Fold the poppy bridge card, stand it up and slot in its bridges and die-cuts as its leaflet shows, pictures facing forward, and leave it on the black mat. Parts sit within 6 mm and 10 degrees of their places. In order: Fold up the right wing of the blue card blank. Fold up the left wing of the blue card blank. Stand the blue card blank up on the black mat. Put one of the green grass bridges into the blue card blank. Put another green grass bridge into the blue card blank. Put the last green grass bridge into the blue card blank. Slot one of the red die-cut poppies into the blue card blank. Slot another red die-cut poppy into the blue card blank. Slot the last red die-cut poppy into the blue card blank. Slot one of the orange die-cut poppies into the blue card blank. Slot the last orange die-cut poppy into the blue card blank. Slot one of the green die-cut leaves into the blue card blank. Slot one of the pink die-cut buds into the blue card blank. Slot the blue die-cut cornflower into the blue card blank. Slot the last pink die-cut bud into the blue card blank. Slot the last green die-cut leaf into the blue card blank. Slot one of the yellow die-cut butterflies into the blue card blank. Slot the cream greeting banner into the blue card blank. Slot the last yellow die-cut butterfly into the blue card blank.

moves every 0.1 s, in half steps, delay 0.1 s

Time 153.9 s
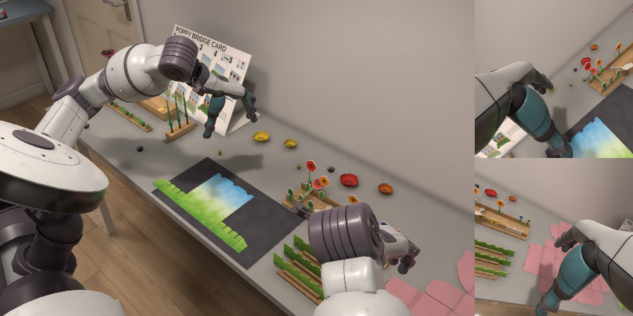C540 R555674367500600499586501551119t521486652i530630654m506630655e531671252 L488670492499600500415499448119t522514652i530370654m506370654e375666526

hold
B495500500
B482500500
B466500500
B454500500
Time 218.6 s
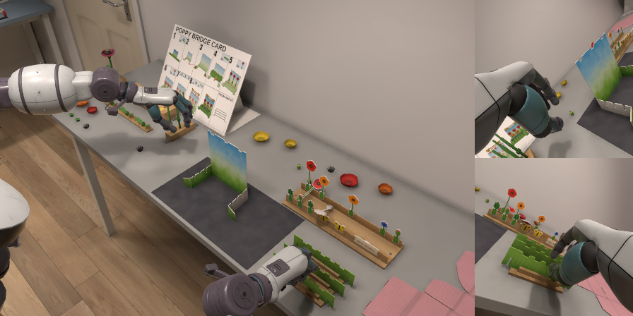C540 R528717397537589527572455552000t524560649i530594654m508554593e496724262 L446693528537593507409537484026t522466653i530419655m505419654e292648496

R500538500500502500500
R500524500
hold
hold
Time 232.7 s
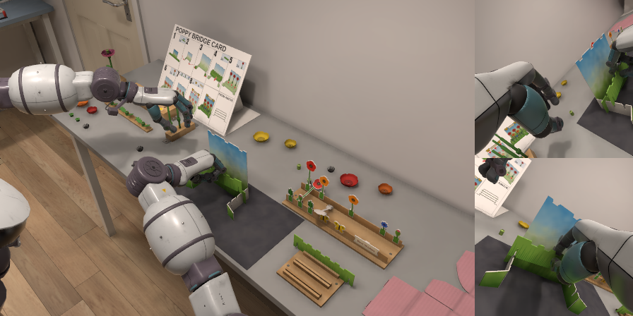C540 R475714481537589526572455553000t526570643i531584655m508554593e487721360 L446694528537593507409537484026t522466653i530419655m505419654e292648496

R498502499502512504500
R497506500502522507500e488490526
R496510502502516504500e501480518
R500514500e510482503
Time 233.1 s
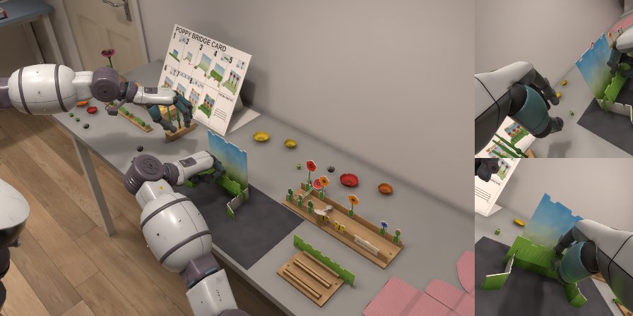C540 R474715481537590524578456545000t526570643i531584655m508554593e486720362 L446694528537593507409537484026t522466653i530419655m505419654e292648496

R501520498e507496498
R501520498e501504496
R499526502
R498528503
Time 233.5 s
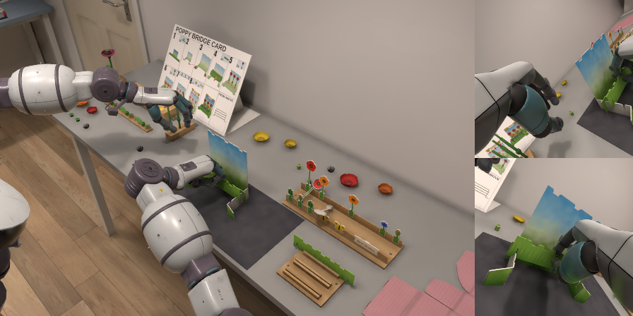C540 R474719481537590523578456544000t526570643i531584655m508554593e487719362 L446693528537593507409537484026t522466653i530419655m505419654e292648496

R498528503
R499524502
R499520502
R499512502
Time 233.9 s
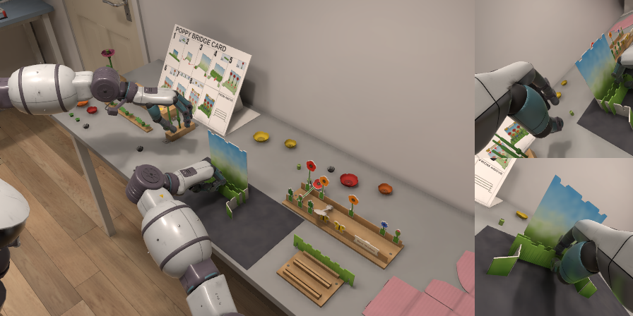C540 R474725482537590523578456544000t526570643i531584655m508554593e485722360 L446694528537593507409537484026t522466653i530419655m505419654e292648496

R499506502
hold
hold
Rt499492504i500502500
hold
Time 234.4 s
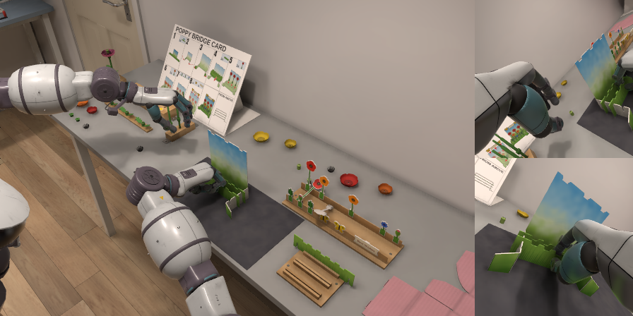C540 R474726482537590523578456544000t526570643i531584655m508554593e485723360 L446694528537593507409537484026t522466653i530419655m505419654e292648496

Rt499492504i499502500
Rt499494503i499502500
Rt499497502i499502500
Ri500502500
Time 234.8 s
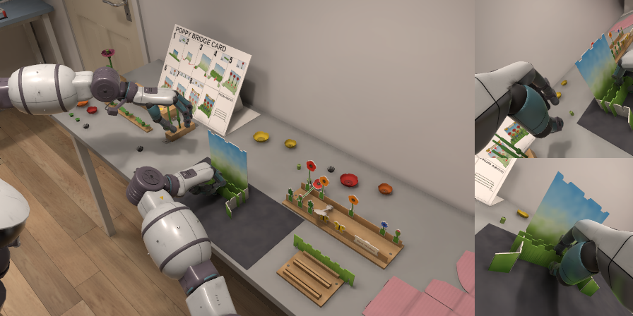C540 R474726482537590523578456544000t524562648i530586655m508554593e485723360 L446694528537593507409537484026t522466653i530419655m505419654e292648496

Ri500502500
Ri500502500
Ri500502500
Ri500502500
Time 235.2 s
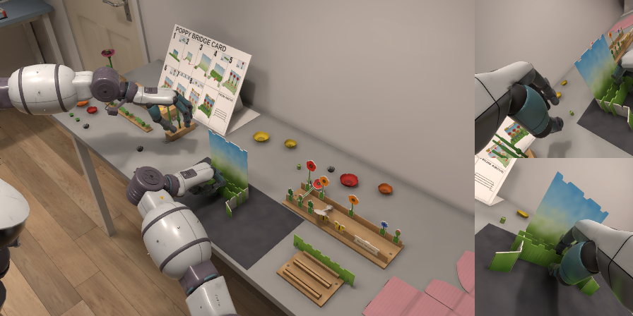C540 R474726482537590523578456544000t524560649i530589655m508554593e485723360 L446694528537593507409537484026t522466653i530419655m505419654e292648496

Ri500502500
Ri500502500
Ri500502500
Ri500502500
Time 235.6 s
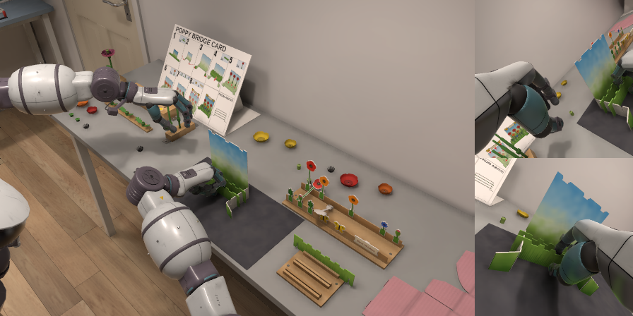C540 R474726482537590523578456544000t524560649i530591655m508554593e485723360 L446694528537593507409537484026t522466653i530419655m505419654e292648496

hold
hold
hold
R497492498
R494484495e504490505
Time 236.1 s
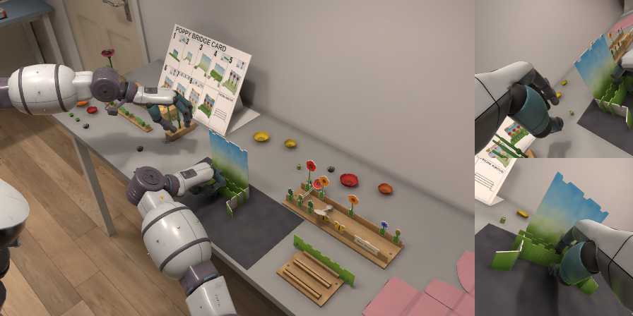C540 R474726482537590523578456544000t524560649i530593655m508554593e485723360 L446694528537593507409537484026t522466653i530419655m505419654e292648496

R495474496e506484509
R498466493e506484509
R487458470e510488500
R487454445
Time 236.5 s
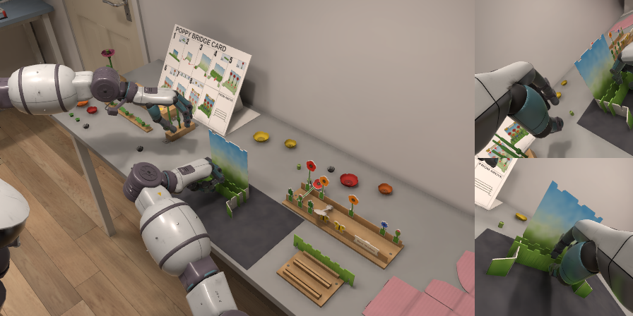C540 R473721481537590524578456544000t524560649i530593655m508554593e486720362 L446694528537593507409537484026t522466653i530419655m505419654e292648496

R519468434498498499500
R558488433e545500431
R578500433497498500500e551500416
R579500435500496500500e547500411
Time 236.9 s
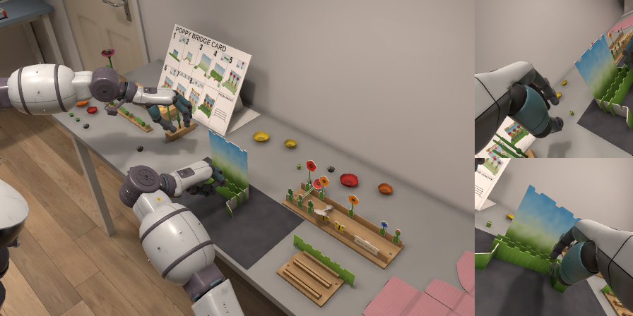C540 R479714466537590524577456546000t524560649i530593655m508554593e495720348 L446693528537593507409537484026t522466653i530419655m505419654e292648496

R577500435e543498407
R577498435498498499500e540494407
R577498435498496499500e535494404
R577500435e531494403
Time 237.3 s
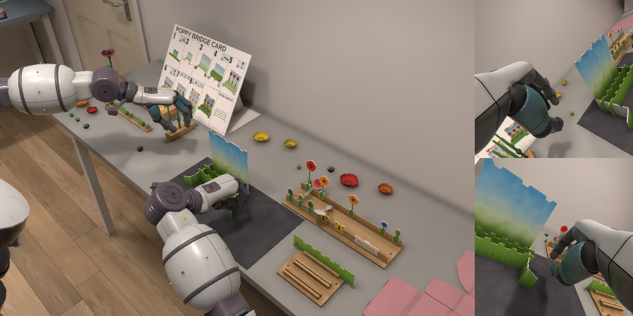C540 R493714453537590524576456548000t524560649i530593655m508554593e502719332 L446693528537593507409538484026t522466653i530419655m505419654e292648496

R578500433500498500500e527490400
R577498435500496500500e525486401
R578498436498496499500e520484400
R577498435500496497500e515482401
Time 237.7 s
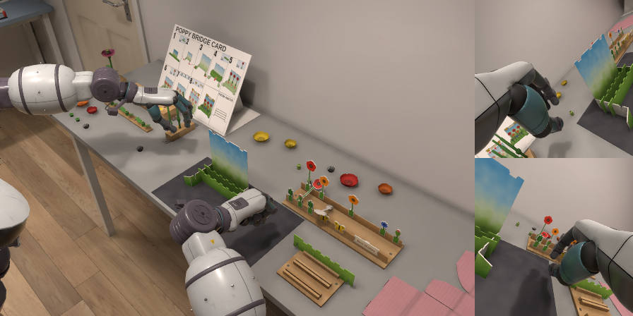C540 R510714439537590525575456550000t524560649i530593655m508554593e508717310 L446694528537593507409537484026t522466653i530419655m505419654e292648496

R577498435e510480400
R577500435500498500500e508478403
R577502435500496500500e502478404
R575506437e497478408
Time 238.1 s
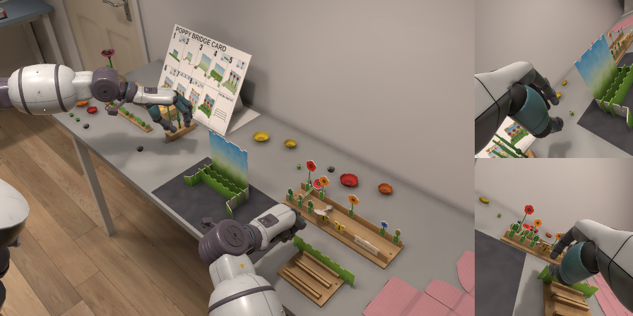C540 R529713422537589525573455552000t524560649i530593655m508554593e510711284 L446694528537593507409537484026t522466653i530419655m505419654e292648496

R567510445e493482422
R551516456e493488440
R529512474
hold
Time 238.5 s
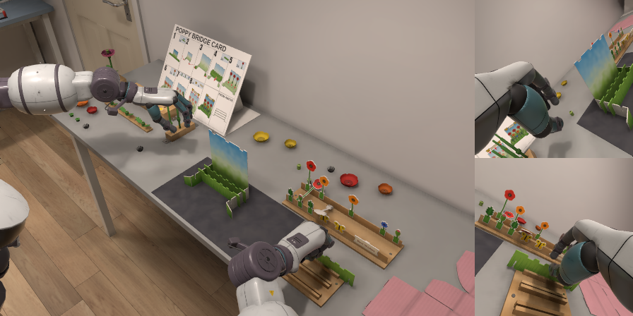C540 R541716412537589526572455553000t524560649i530593655m508554593e509708272 L446694528537593507409537484026t522466653i530419655m505419654e292648496

hold
hold
R499518502
R499536502
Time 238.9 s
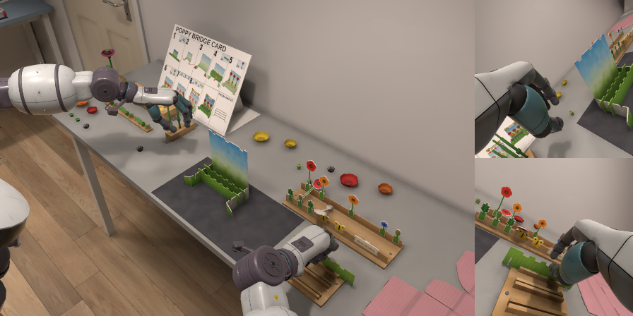C540 R542716411537589526572455553000t524560649i530593655m508554593e509708271 L446694528537593507409537484026t522466653i530419655m505419654e292648496

R500542500
R500536500
R500520500
hold
